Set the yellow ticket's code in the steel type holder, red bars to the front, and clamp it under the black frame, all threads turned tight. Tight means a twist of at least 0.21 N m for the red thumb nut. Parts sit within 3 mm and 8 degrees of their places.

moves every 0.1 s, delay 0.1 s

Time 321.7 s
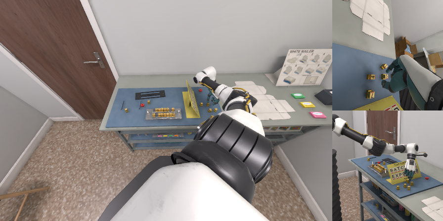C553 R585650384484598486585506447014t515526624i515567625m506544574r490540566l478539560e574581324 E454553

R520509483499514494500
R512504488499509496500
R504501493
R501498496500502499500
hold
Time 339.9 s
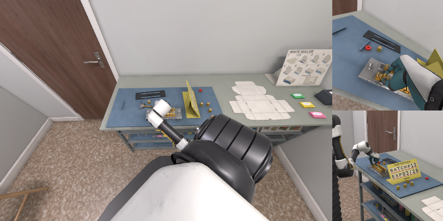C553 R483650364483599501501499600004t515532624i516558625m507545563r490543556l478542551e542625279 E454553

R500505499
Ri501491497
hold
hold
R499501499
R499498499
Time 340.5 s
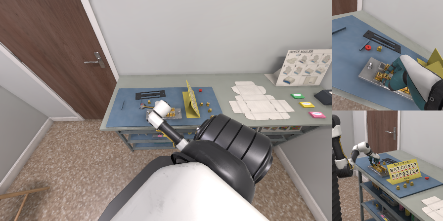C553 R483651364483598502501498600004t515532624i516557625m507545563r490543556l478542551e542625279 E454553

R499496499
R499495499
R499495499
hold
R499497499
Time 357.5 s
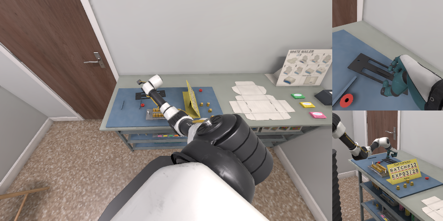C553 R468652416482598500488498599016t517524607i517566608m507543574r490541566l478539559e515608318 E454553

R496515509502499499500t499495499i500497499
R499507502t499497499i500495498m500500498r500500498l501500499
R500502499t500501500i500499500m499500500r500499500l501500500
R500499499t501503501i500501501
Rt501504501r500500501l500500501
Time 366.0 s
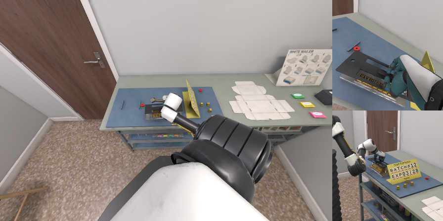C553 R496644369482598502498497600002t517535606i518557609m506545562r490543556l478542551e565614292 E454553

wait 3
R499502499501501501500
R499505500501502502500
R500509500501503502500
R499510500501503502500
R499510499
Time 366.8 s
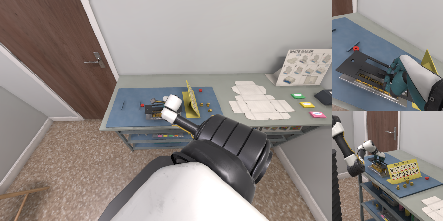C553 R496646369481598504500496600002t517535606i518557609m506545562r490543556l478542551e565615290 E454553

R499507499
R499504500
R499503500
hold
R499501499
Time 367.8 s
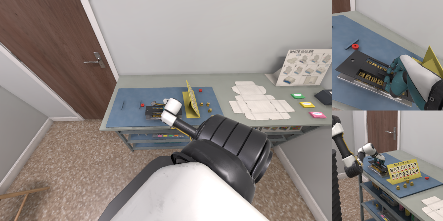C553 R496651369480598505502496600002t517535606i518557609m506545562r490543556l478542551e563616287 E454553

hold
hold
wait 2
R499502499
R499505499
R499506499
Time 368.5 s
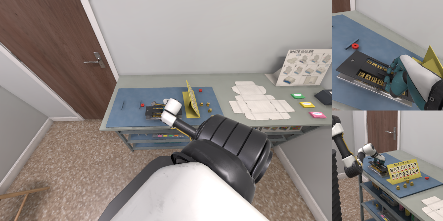C553 R496652369480598504502496600002t517535606i518557609m506545562r490543556l478542551e563617287 E454553

R499505500
R499503500t502507497
R499503500t501505497i501494497
Rt500502499i500498499
Rt500499500i500501500
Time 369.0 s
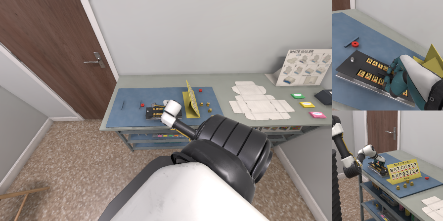C553 R496655370480598505502496600002t517534606i518557608m506545562r490543556l478542551e562617285 E454553

Rt500497500i500504500
Rt500495500i499506500
Rt500493502i499510500m500499505r500498503l501498503
Rt500494502i499509500m500498507r500498506l501497504
Rt500494501i499507499m500499508r500499504l500498504
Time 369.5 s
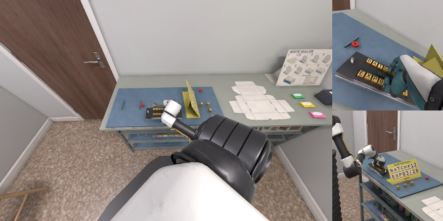C553 R496655370480598505502496600009t517531606i518565608m506544565r490542558l478541552e562617285 E454553

Rt500494501i500502500m500500506r500500502l501498503
Rt500494501i500498500m500500505r500500502l501498503
Rl501499503
Rt500494502i500497500r500500502
R499499498t500494501r500500502
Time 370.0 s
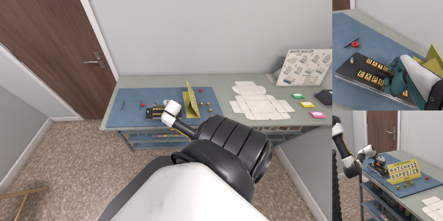C553 R496654370480598504502496600011t517529605i517567608m506543574r490541563l479538558e562617285 E454553

R499498498r500500502l500500501
R499496498r500500502
Rt500495502l500501501
Rr500499501
Rt500503500r500499501
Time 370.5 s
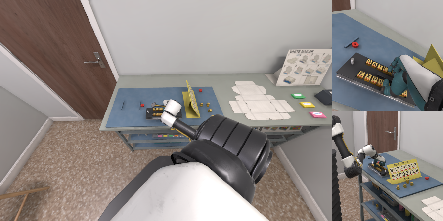C553 R496654369480598504502496600016t517524606i517566608m506543574r490541565l479539559e562617285 E454553

hold
Rt500504500
Rt500502500
hold
R499496499
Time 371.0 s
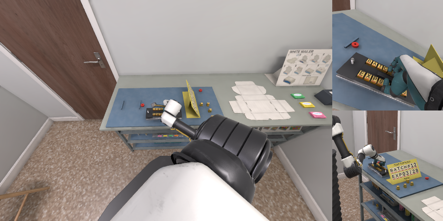C553 R496654369480598504502496600012t517528606i517566608m506543574r490540566l479539559e562617286 E454553

R499494499
R499492499
R499492500
R498489500
R498488500
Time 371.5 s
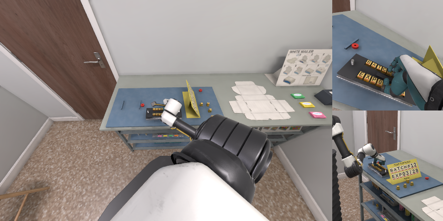C553 R496651369480598505502496600011t517528606i517566608m506543574r490540566l479539559e563617286 E454553

R499489499
R499492499
hold
R499497500
hold
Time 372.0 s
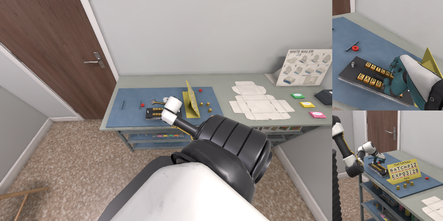C553 R496648369480598505502496600011t517528606i517566608m506543574r490540566l479539559e564615288 E454553

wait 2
Rt500499501i500501502m500500501
Rt501494509i499509510m499500509
Rt500480517i501523517m498513534
Rt501471516i502534513m499544548
Rt500470509i505527506m501558540
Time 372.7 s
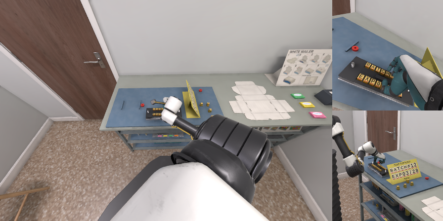C553 R496648369480598505502496600024t518521615i516576619m506543586r490540566l479539559e564615289 E454553

Rt499478501i506513501m502544518
Rt497488498i505506499m501524501
Rm500511499
hold
hold
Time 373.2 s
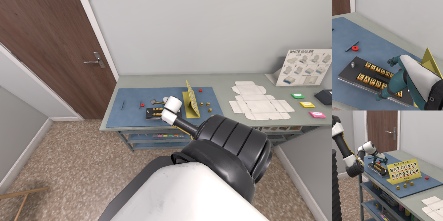C553 R496648369480598505502496600096t516489623i524605625m506603625r490540566l479539559e564615289 E454553

hold
R493494502500500499500t500515502i500491501m500490500
R485490506499501498500t500517502i500488501m500488500
R472486513499503496500t500515501i500487501m500489500
R459487519499504495500t500510500i500489500m500488500
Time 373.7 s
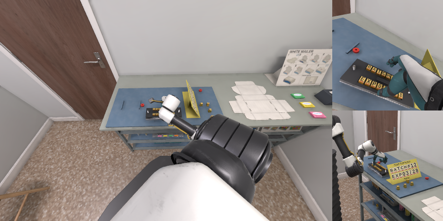C553 R493646371481598504502496600079t515502625i524595626m506596625r490540566l479539559e560617289 E454553

R444491525498505493500t500511500i500489500m500488500
R435498529498505491500t500513500i500490500m500488500
R433506530498506491500t500511500i500489500m500488500
R438513528498505492500t500500499i500499500m500499500
R450521523498505493500t500500499i500497500m500497500
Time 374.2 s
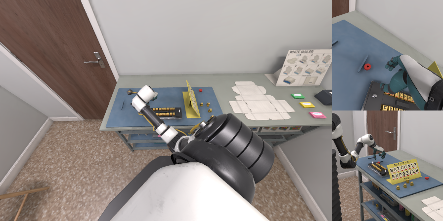C553 R467645383494600502511499599046t515518625i524579626m506579626r490540566l479539559e516622295 E454553

R463526517499504495500t500501500i500498500m500498500
R478524509500503497500t500508499i500494499m500494499r500500498l500500499
R490517504t499500500i500499499m500499499r499500500l501500500
R498508501t500505499i500497499m500497499r500500499
Rt500499500i500499500m500499500r500500501l500500501
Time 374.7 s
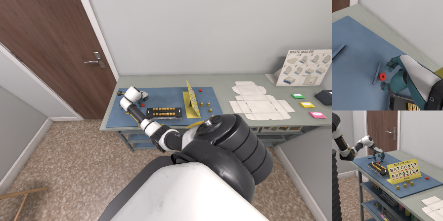C553 R453655390500600500515500599041t515520624i524576625m506576625r490540565l479539559e497614300 E454553

Rt500503500
Rt500507499i500496500m500497499r500501498l500500498
Rt500499501i500500501m500500501r500500501l501500500
Rt500497501r500500501
Rl500500501
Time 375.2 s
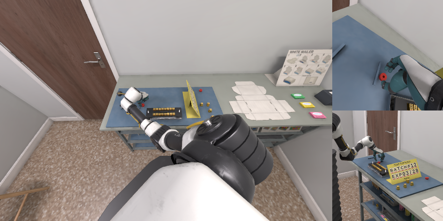C553 R453656390500600500515500599036t515523624i524573625m506574625r490540565l479539559e497614300 E454553

hold
hold
R501498498
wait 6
R500499500
R501502500
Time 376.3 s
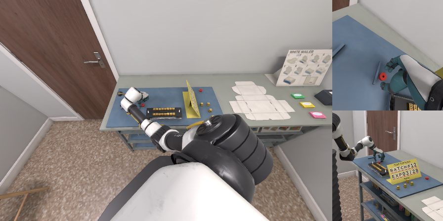C553 R454656390500600500515500599040t515520625i524575626m506575626r490540566l479539559e497614300 E454553

R501505501
R501508500t500506500i500493500m500494500
R500509500
R500508499t500506500i500493500m500494500
R500505499t500505500i500493500m500494500
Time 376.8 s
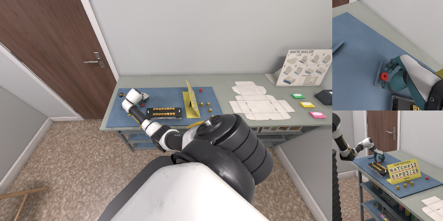C553 R454659390500600500515500599029t515525625i524569626m506569626r490540566l479539559e497614300 E454553

R500503498t500504500i500493500m500494500
Rt500505500i500493500m500494500
Rt500500499i500499499m500494499
Rt500505499i499496499m500498499
Rt501511497i499493498m500496498r500500498l500500498
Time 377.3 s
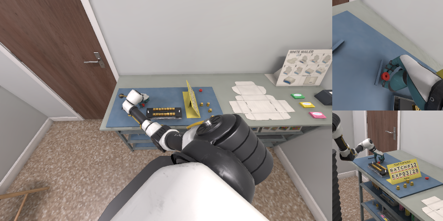C553 R454661391500600500515500599022t515526625i524564626m506563626r490540566l479539559e497614300 E454553

Rt501515496i499492497m500496497r500500497l501500497
R500498499t501513497i499493498m500496498
R500494499r500500497l501501497
R500488499500498500500r500500497
R501477497500494500500l500500498
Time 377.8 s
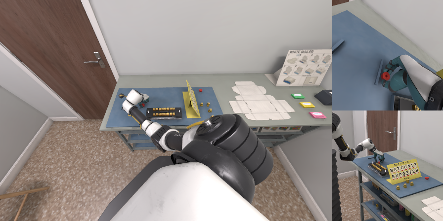C553 R454660390500600500515500599020t515528624i524563626m506563625r490540562l479540556e497614300 E454553

R503468495500488499500t501511497r500500497l500500498
R505459492500479499500
R507456489500470500500r500501497l500501498
R508461487500463500500
R509471485500459500500t502513497i498492498m500495498r500501498l500501498
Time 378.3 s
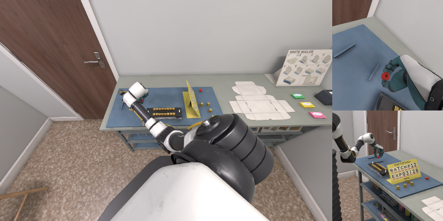C553 R456644388500600500484500599020t515528624i524563626m506563625r490540558l479540553e503616300 E454553

R509482485500456500500t502514496i498491497m500494498
R509490485500455500500t502515496r499501499l500501499
R509496485500455500500
R508498485499456501500r499501499
R509499485499456501500r500501499
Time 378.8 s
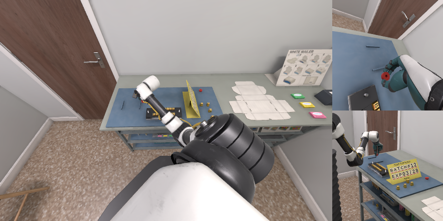C553 R460638381501600501423500563020t515528624i524563626m506563625r490542557l478542551e521617306 E454553

R509498485499457500500
R509499485500457500500
R508499485499456500500
R509499486499456501500
R509498486499457501500
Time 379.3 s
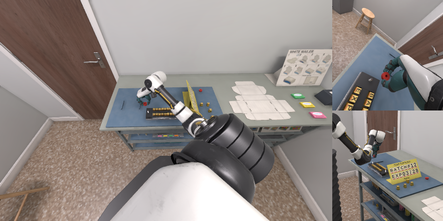C553 R464638374501600501400501496020t515528624i524563626m506563625r490542556l478542551e534611315 E454553

R509498487499459500500
R507499487499463500500
R505499490499470500500
R504499492500479500500
R503498495500488500500
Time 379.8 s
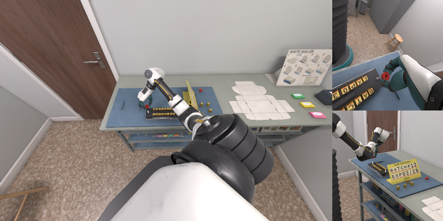C553 R467638369500600500420500440020t515528624i524563626m506563625r490542556l478542551e529606322 E454553

R502499497500494500500
R500500499
R500500499
hold
hold
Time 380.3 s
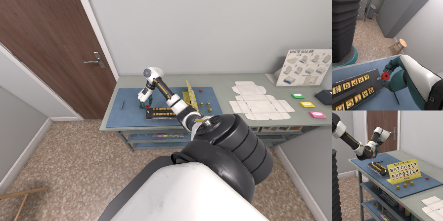C553 R468639368500600500425500434020t515528624i524563626m506563625r490542556l478542551e527606322 E454553

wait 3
R499502498500500499500
R498506498499500499500
R497511498499500499500
R498513498
R500512498
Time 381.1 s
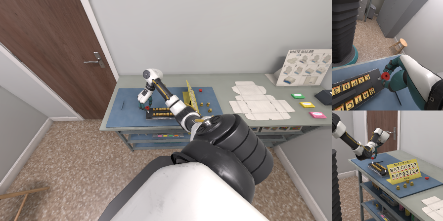C553 R467641368501600499425500434020t515528624i524563626m506563625r490542556l478542551e525606322 E454553

R500508498
R500505499
R500503499
R500502499
R500502499
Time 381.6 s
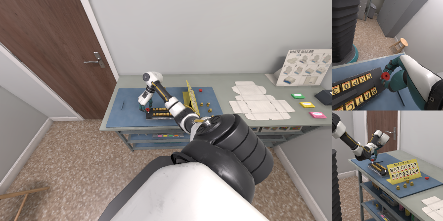C553 R467646368501600499425500434020t515528624i524563626m506563625r490542556l478542551e524607320 E454553

hold
R500500498
R500499498
hold
hold
R500501499
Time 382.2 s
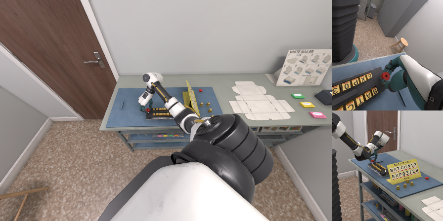C553 R467647368501600499425500434020t515528624i524563626m506563625r490542556l478542551e524607320 E454553

R500504499
R500506499
R500505499
R500503498
R500501498
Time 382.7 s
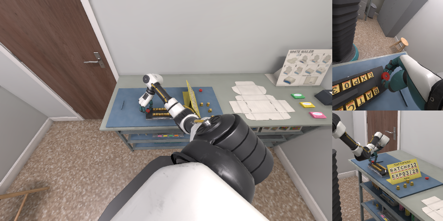C553 R468650368501600499425500434020t515528624i524563626m506563625r490542556l478542551e523608320 E454553

hold
R500500499500502500500
R499500499500508500500
R500500499500518500500
R500500499500534499500
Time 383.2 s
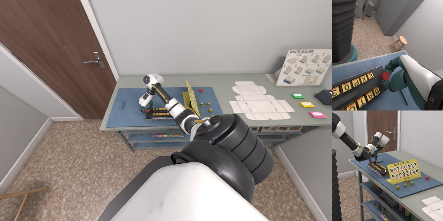C553 R467650368501600499421500439020t515528624i524563626m506563625r490542556l478542551e524608319 E454553

R500500499501550499500
R500500499501559500500
R501500499501561500500t500515496r500501500
R501500500501560500500
R500500500501560500500
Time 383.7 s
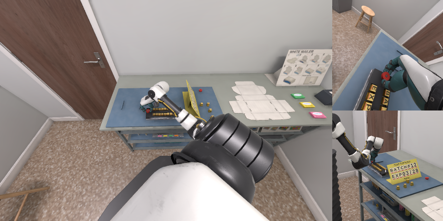C553 R467650368501600499402501517020t515528624i524563626m506563625r490543556l478542551e540615309 E454553

R501500500501559500500
R501500500501559500500
R501500500500559499500
R502500500500561499500
R502500500500562499500
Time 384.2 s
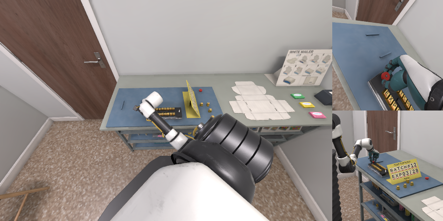C553 R468650369499600499458501591020t514528624i524563626m506563625r490543556l478542551e528625289 E454553

R502500499501563499500
R502499499500562498500
R502499498500562498500
R502499498500562499500
R502499498500561499500
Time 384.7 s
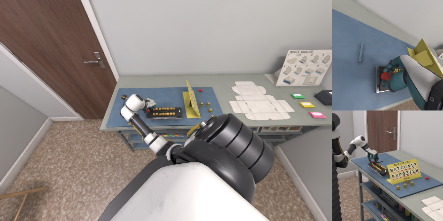C553 R469650368499600499555501584020t515528624i524563626m506563625r490543556l478542551e504622284 E454553

R501499498500549499500
R502499498500535498500t502513497i499493498m500496499
R502499498500519499500t501506499i500497500m500498500
Rt500499500i500501500m500501500
Rt500498500i500503500m500503500
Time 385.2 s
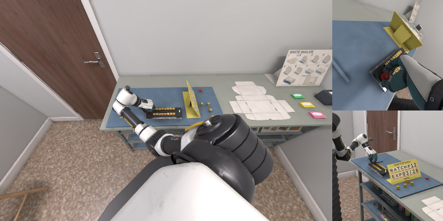C553 R469650368500600500593500537021t515526625i525562626m506563625r490543556l478542551e492614294 E454553

R501499498t500497500i500505500m500504500
hold
Ri500502500
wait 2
Rt500501500i500502500m500501500r500499502l500499501
R500498499500501500500t500502500i499502500r500500504l500500503
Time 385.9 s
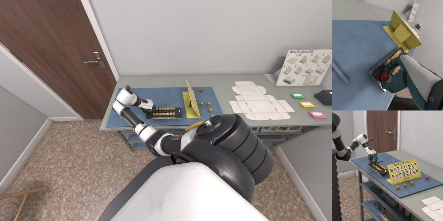C553 R469650368500600500593500536029t514523625i525567626m506567625r490543556l478542551e492614294 E454553

Ri499501500m500501500r500499504l500499504
hold
Rt501501500r500500502l500500502
R500498499500497500500r500500502l500500502
R500498499500490500500
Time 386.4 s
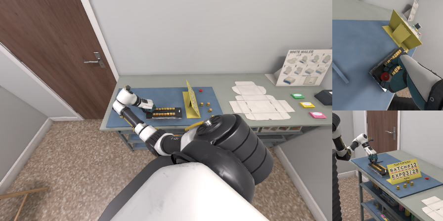C553 R469650368500600500594500535029t515524625i524568626m506568625r490542561l478541555e492614295 E454553

R500499498500477500500t501502499r500500502
R500499498500460500500r500499501l501499501
R500499498500446500500r500499501
R500498498501439500500r500499501
R500498498501438501500t499501500
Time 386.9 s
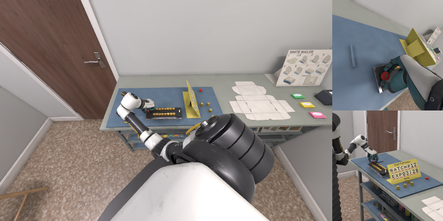C553 R469651368500600499560501580028t516525624i524568626m506568625r490541563l478540557e499619287 E454553

R500498499501438501500t499500501l500499501
R500498500501438501500r500499501
R500498500501438500500t500499500r500500502
R499498499500438500500r500500502l501500501
R499498499500439501500r500500501
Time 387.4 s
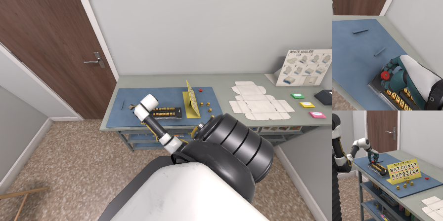C553 R469650368501600500463500593028t515525625i524568626m506568625r490540565l478539558e521625284 E454553

R499499498499440501500
R499499498499440501500
R499498499499440501500
R499498500499440501500
R499498500499443501500t500505500i500494500
